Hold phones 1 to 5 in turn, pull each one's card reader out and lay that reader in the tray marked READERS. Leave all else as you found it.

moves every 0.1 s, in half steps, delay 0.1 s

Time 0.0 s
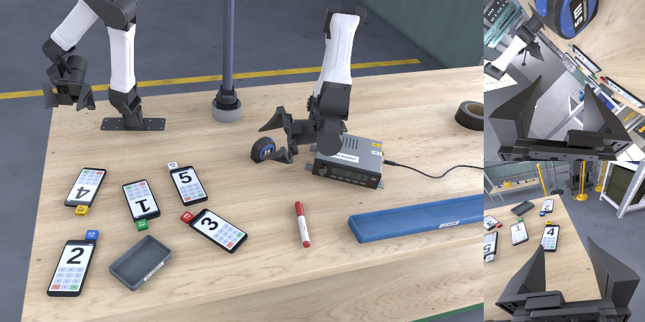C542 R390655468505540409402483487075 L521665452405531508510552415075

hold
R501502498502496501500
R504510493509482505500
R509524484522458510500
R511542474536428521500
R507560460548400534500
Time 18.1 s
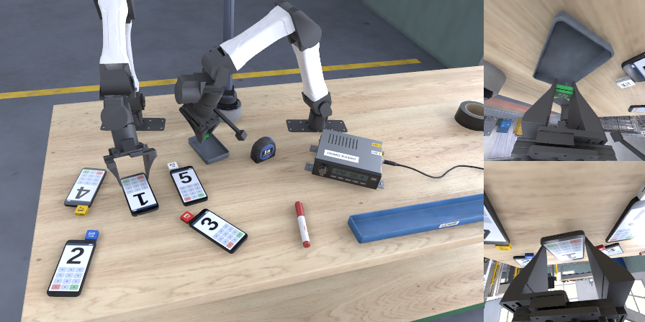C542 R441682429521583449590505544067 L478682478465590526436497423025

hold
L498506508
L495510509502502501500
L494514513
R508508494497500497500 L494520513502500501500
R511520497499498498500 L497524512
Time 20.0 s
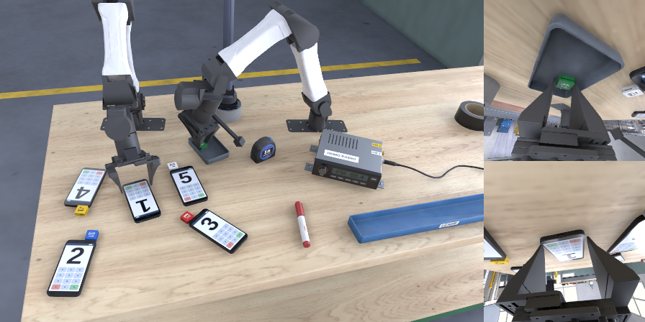C542 R442689430521584451589504545075 L477688479464589526436496423031

R489440474498508499500 L495444496499498504500
R480440446498516499500 L495434488500492506500
R469448418500522500500 L494432477503482513500
R464464400502522501500 L497434460506472516519
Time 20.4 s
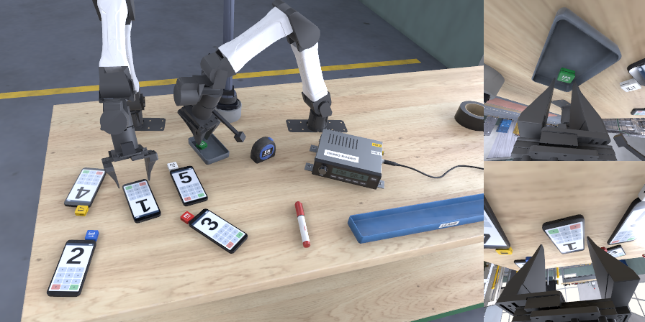C542 R439681425518585450592504540075 L478682479464590526438498422031

R460480397504522501500 L502442442508466517500
R460492399504520501500 L506452433508464517500
R460498397504520501500 L512458427510462517500
R460502393504520501500 L514464421510462517500
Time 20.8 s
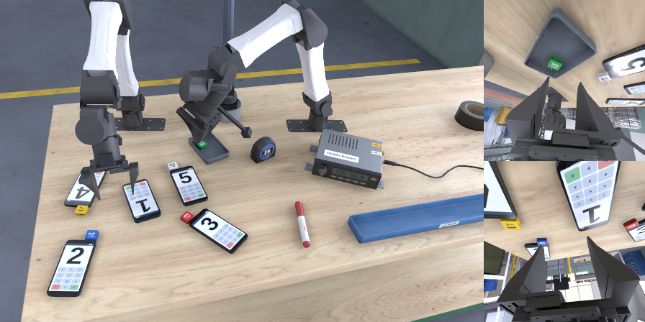C542 R433676406512585449596504528075 L479675468452585521456498410050

R458504392504520501500 L515474417510462515500
R457508394504522501500 L516482415510462515500
R457516394506522502500 L514484413512462516500
R460524399506522500500 L514488413512462516500
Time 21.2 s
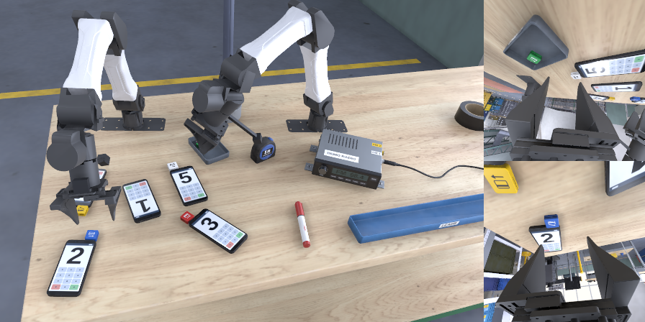C542 R426676385505585448598504517075 L484672454442580514480502402050

R464532415506520500500 L514494415511462513500
R469538435506518500500 L517500419513462512500
R477538456504514501500 L517502424513462514500
R483532472502510501500 L516504428513462514500
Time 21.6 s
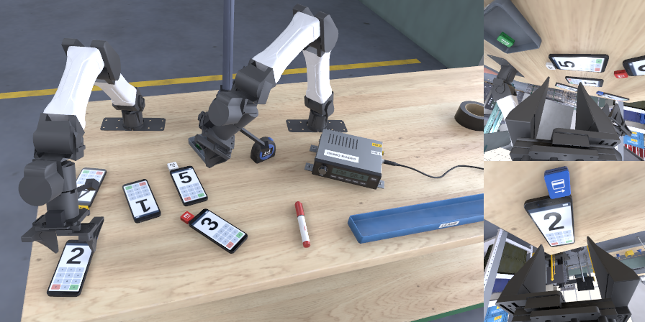C542 R420681369500586449600504506075 L487671439433574504504509400050

R489524487 L514510444511466512500
R492514492 L515518463512472508500
L510514478509480507500
L510508488505486505500
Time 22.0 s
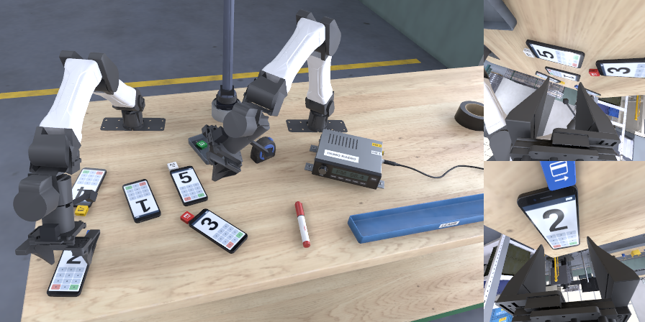C542 R419683367499586449600504504075 L490671429429570493523514404050

L505506495503492503500
hold
L504498499
hold
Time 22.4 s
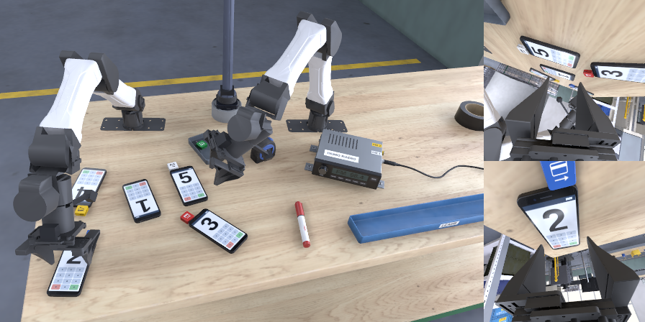C542 R419683367499586449600504504075 L490672428428569491527516405050

hold
R492514500502502501500
R489520501500498500500
R489530503502498501500
R490538507
R494538507
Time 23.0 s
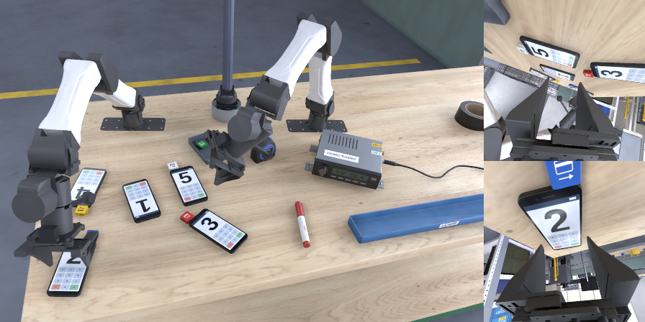C542 R418685367499586449600504505075 L490672428428569491527516405050

R495538505
R496536505
R496532505
R497526503
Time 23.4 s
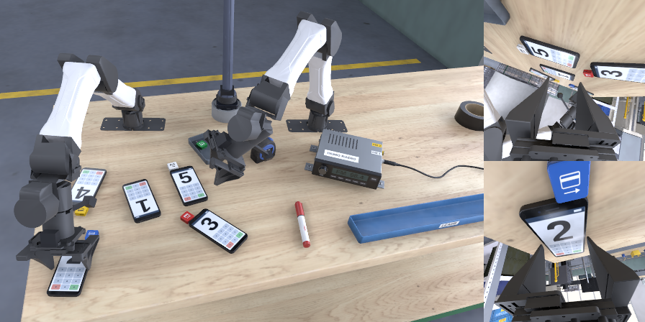C542 R418689367499586449600504505075 L490672428428569491527516405050

hold
R497524503504500499483
hold
hold
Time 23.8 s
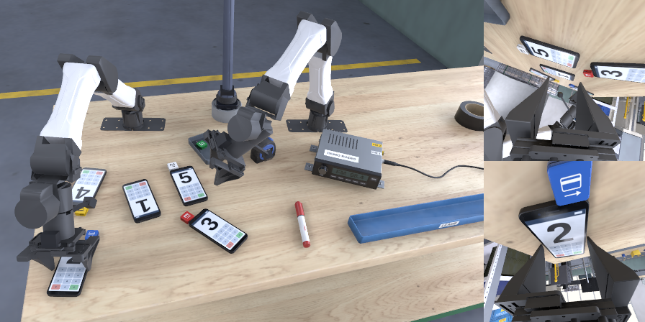C542 R418689367499586449600504505067 L490672428428569491527516405050

hold
R498516501504500499490
R498480493498500499500 L501500498507496504500
R498444485491500495500 L499502496512496510500
R503438488489502487500 L494502490518494516500
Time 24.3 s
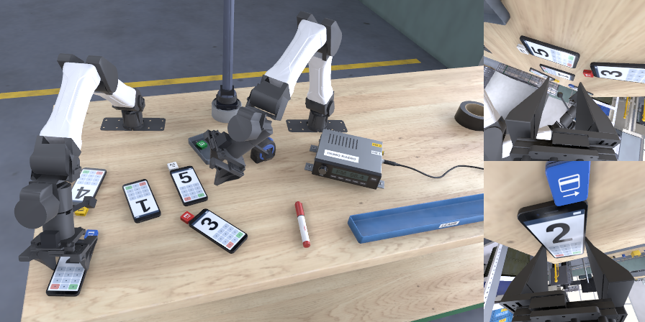C542 R418688367499586449600504505067 L490672428427568492528518406050

R509442496488504476500 L490500485523492521500
R518436501485504467500 L488500482529488523500
R525426501480502459500 L487496480532488526500
R531426500479502457500 L485494479532488528500
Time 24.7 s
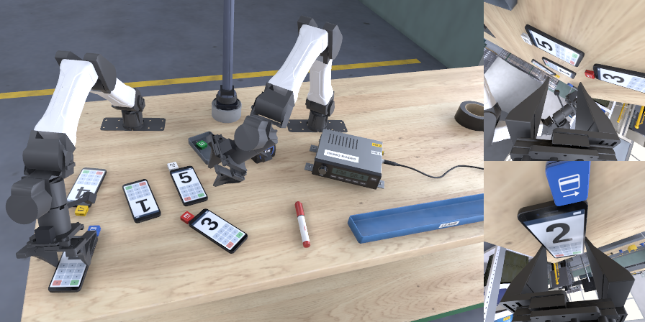C542 R420684369512584448599488503067 L489672426420560497530536412050

R536436504481502455500 L483494479532488528500
R540448511483502456500 L485498481534488526500
R540456513485502456500 L486504484536490527500
R541456516486502454500 L486504482536490527500
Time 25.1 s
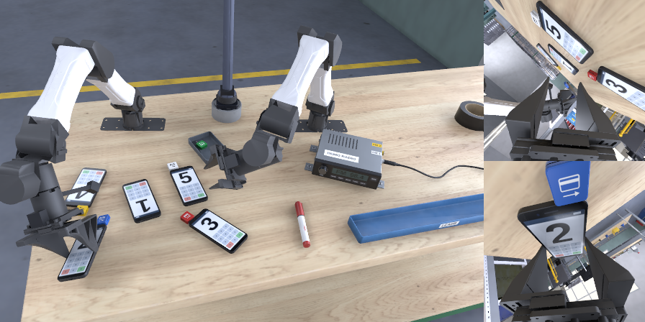C542 R427678371533574442592462503067 L486671424411546502529558424050

R541454516486502454500 L486502482534488526500
R543452518483502456500 L486502484535488524500
R545450519483502456500 L485506487537490525500
R545452519484500454500 L485510487539490525500
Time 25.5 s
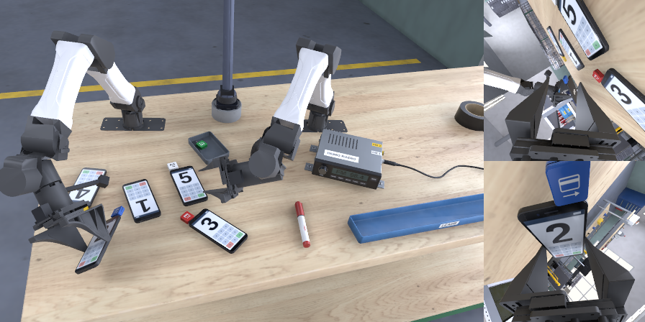C542 R435676376550561438579438503067 L483669419404529502522576439050

R546454519484500454500 L485510487539490525500
R552456523484498454500 L480510490537490523500
R556458528485498456500 L473508492535490524500
R554464530488498455500 L472502490534490526500
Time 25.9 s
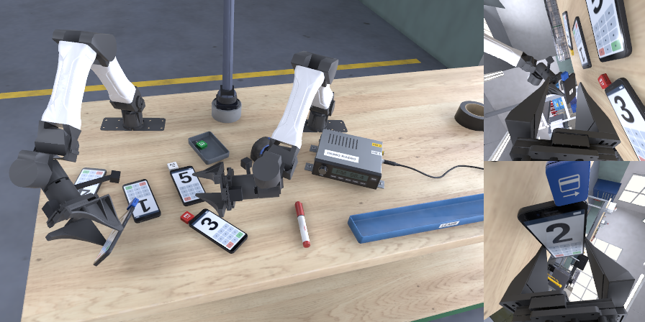C542 R444673380563541435559419505067 L478668416401513499512591459050

R553472532490498456500 L470498487532492526500
R551468531488498455500 L467498493534492526500
R548468528487498457500 L465498492532492526500
R539478524491498460500 L465496492529492523500
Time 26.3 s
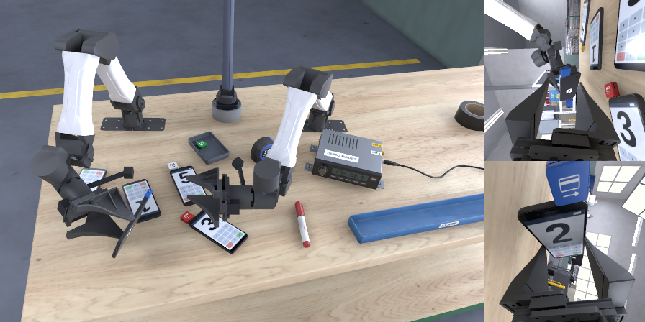C542 R452670385570520431535407509067 L473667414400497493498598480050

R529490521495500465500 L467494491524492519500
R522494519497500474500 L469496491515494513500
R517492515496498484500 L471502494509498507500
R510492509496498491500 L478506496
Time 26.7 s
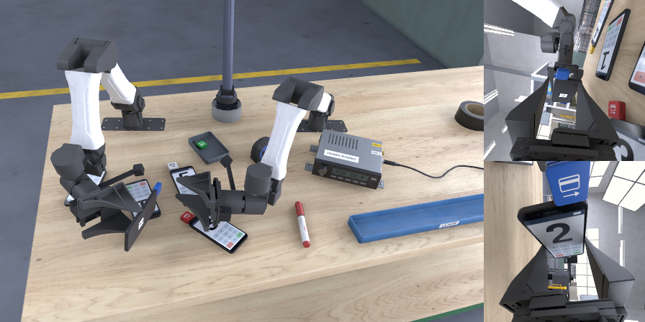C542 R456668388571504430516402511067 L468665412402488488489599493050

hold
R505496504
hold
L492508498
L483504495502498501500
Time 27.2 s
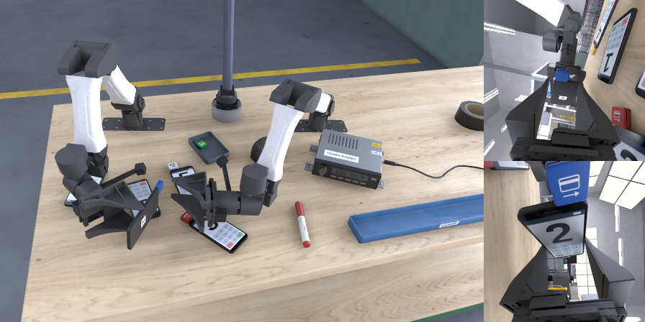C542 R457668388571502430514402512067 L466665412402487488488599493050

L471502492500498500500
L463502492
L462504494
L468508495
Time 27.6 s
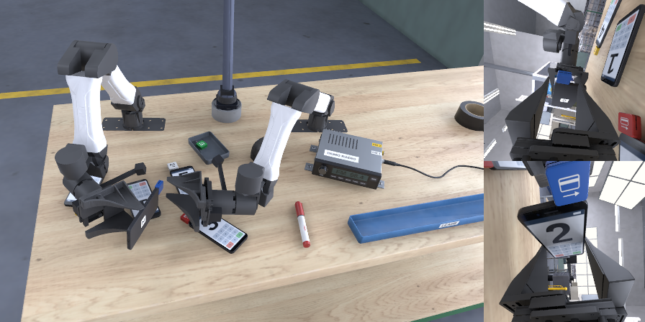C542 R457668388572502430514402512067 L462664411402486488487599492050

L476510495
hold
L490510497500498500465
hold
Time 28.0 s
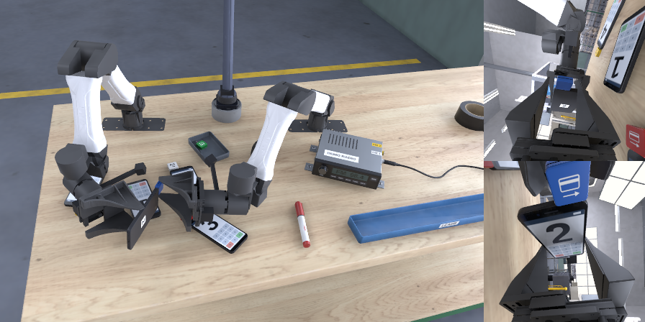C542 R457668388572502430514402512067 L459663411402486488487599492050

L494510498
hold
R502494499497500497500 L493512502501502498500
R486490482495512496500 L488518528499512498500
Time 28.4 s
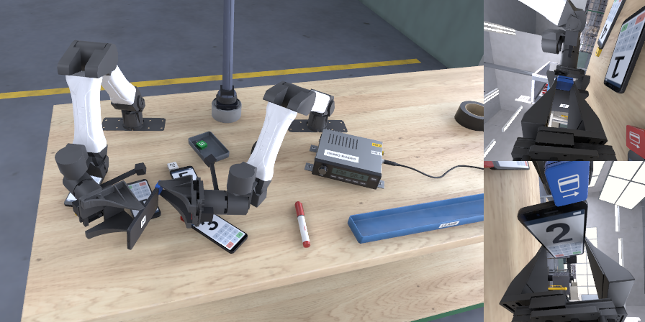C542 R457668388571502430514402512067 L459663411402486488487599492025

R469482462494524498500 L484524556497526495500
R456476448492534498500 L482528578498536493500
R442470434490544497500 L480534600496546493500
R429464422488552497500 L481540619494556490500
R415458411487558494500 L482544638495564488500
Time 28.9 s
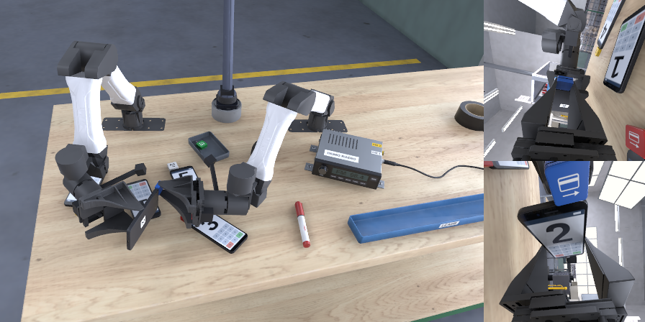C542 R455668387570501428514402512067 L459664412402486489487599492025

R405454402487566494500 L482548653495572488500
R399448401485568496500 L482552659496574486500
R433456437 L487544611
R468468472490520497500 L502532551500524494500
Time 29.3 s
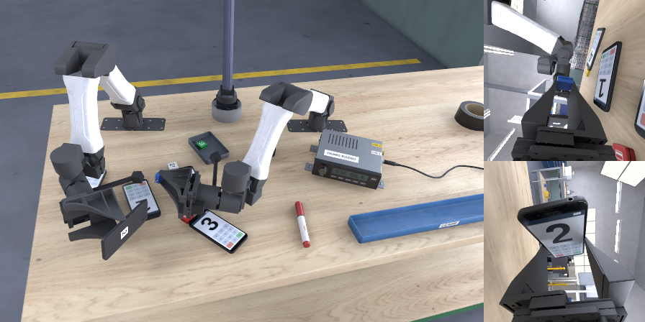C542 R445665377551499414516402510067 L456666427402489514488599493025

hold
hold
R496462493490500506500 L506504500495500495500
R492456492490496514500 L507496504488502490500
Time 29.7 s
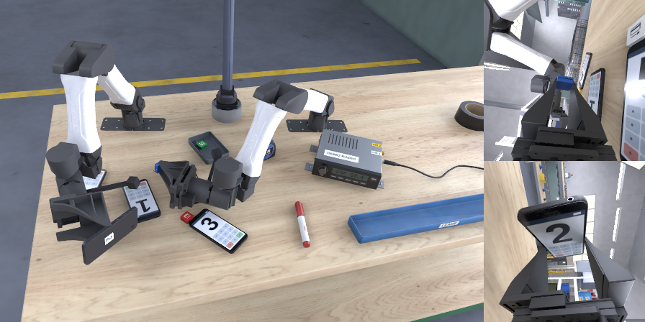C542 R442664374544499410517402510067 L456668433403492524490599493025

R491456487491494524500 L512490516483504485500
R484458483493492531500 L516484525476506483500
R480458482496492536500 L518480530469506479500
R474462480499492539500 L521484535465506476500
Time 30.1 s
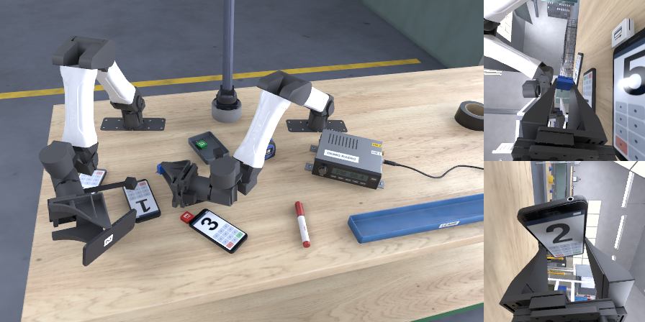C542 R440666373547510412532405506067 L457671437404505526501599483025

R472464480501492540500 L525490543468508474500
R470470481503492540500 L528500549468508472500
R472478482503492540500 L530504554469508470500
R472486482504490538500 L531502552469508470500
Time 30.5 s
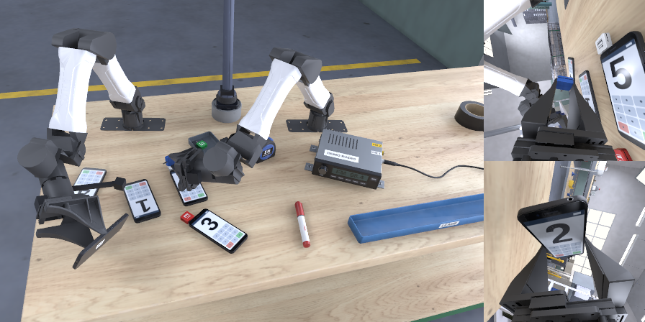C542 R435668371546531417555416500067 L462670443408527527516591462025

R479484479504488538500 L533500551468508472500
R486486477503488540500 L532498549468506472500
R481494478505490541500 L534498549468506472500
R482506482509490540500 L534498549468508472500
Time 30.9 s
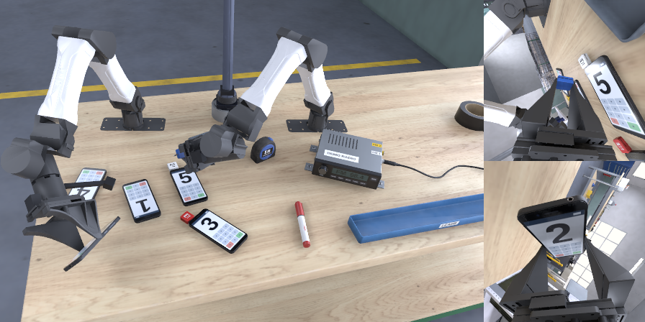C542 R432668369542548423574433499067 L468672452416549524530578445025

R482512484512488539500 L536500550468508472500
R482512484512488539500 L534502549468508472500
R480508484510490538500 L536504550468508472500
R478506483508490540500 L534504547468508474500
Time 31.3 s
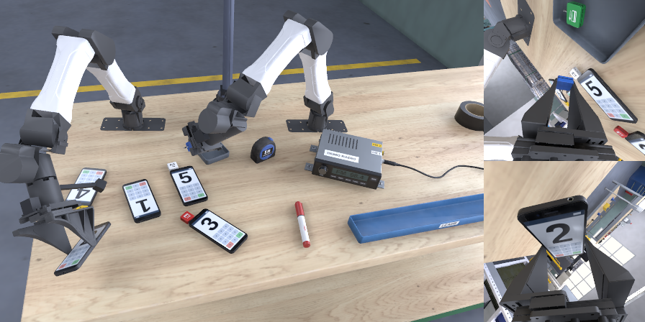C542 R427673368532565431589455498067 L474673461428567517539559430025

R478506483508490540500 L535504545468508474500
R478508481509490540500 L535506545468508472500
R480512484509490540500 L536508543468506472500
R481516486509490540500 L536510541468506472500
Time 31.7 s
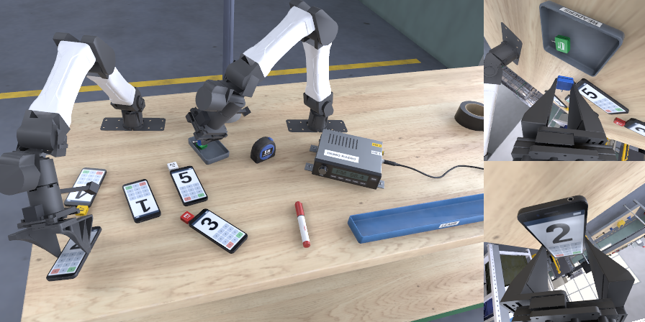C542 R422676367517577439598479500067 L480675469441581505544537418025

R485518487509492536500 L535512539468508472500
R489516488506492529500 L531516536470508473500
R495510488505494520500 L527522528474508474500
R499504489502496515500 L523528521477508477500
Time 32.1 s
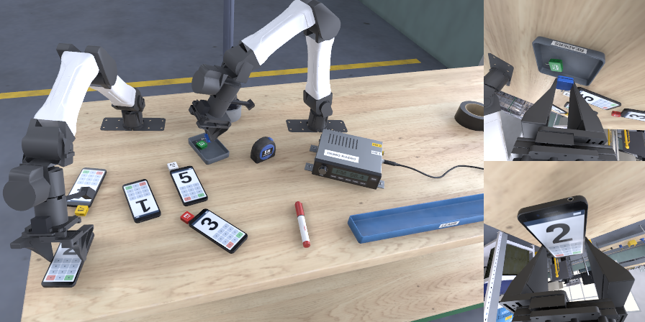C542 R419681367502584446600500504067 L485678476457590491545513412025

R501498488 L515524513482506482500
L509520507489504488500
R503494490
hold
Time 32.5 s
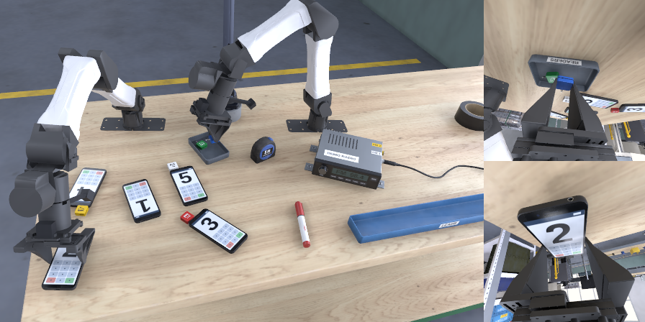C542 R419682367499585447600504505067 L487680477464592483543500410025

hold
L502520507
R503498490 L500524508499500498500
R507510491498496499500 L498528508500500500500
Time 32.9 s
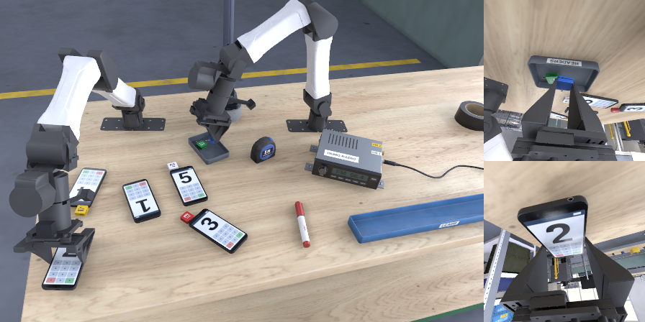C542 R419682367499585447600504505067 L487682478464592483543500410025

R508522494 L498528506
R508532494 L499532504
R505540497500498500500 L501536504
R505542504502498499500 L501534504
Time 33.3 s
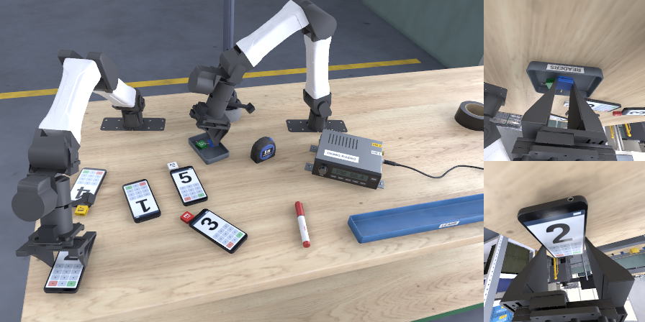C542 R419686367500585447600504505067 L486686478463591482543500410025

R506542508506498500500 L503528505
R507530506
R505522504502498499510 L503514503501500498510
L501512502501500498506
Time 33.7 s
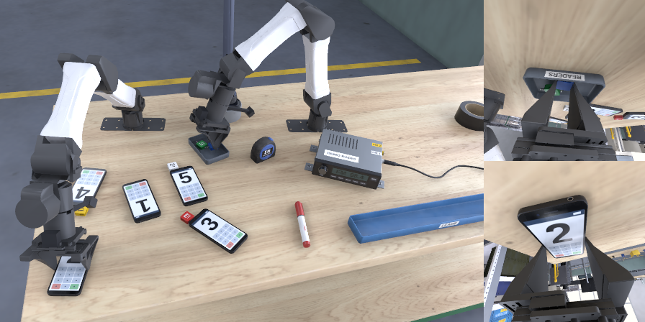C542 R419689368500586448600503505071 L486688478463591482543500410035

hold
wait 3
R504482501500500500500 L499486502500500500500
R506446500498498499500 L496464499499500502500
R525432507498486499500 L497446497500498506500
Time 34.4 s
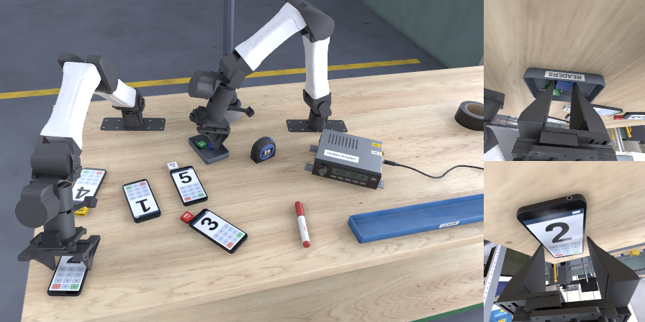C542 R419687368500586449600503506075 L487687478464592483543500410031

R553430513496474501500 L494434492501496511500
R585434522494466500500 L493430488505492520500
R608440530492462500500 L494434477508488529519
R622456541494460500500 L495436467511486536500
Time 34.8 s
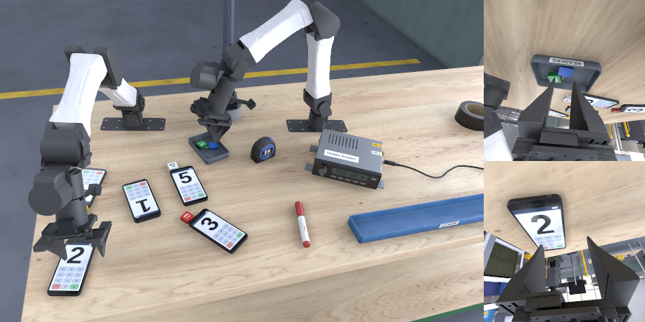C542 R432679372509586450597504524075 L487677476457589484546507412033

R623472543496462501500 L496442462512486539500
R622484545498464499500 L501452461512486537500
R619490548498466499500 L503460461513486535500
R619490548498466499500 L501462459515486535500
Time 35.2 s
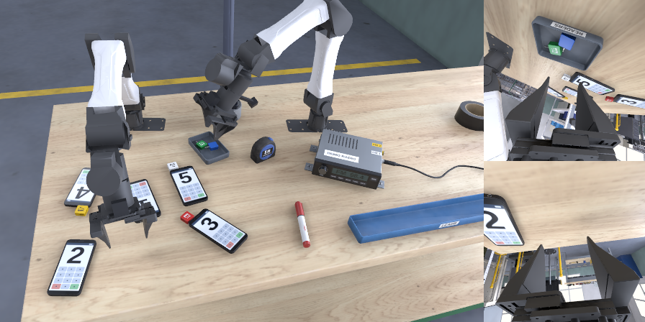C542 R455677380520586453589504545075 L486668469438577485550524417050

R620488546496464499500 L500462456514486537500
R622494541496464499500 L500464456512486537500
R624502539498464499500 L499466458512488537500
R625510542498462499500 L499472458514488537500
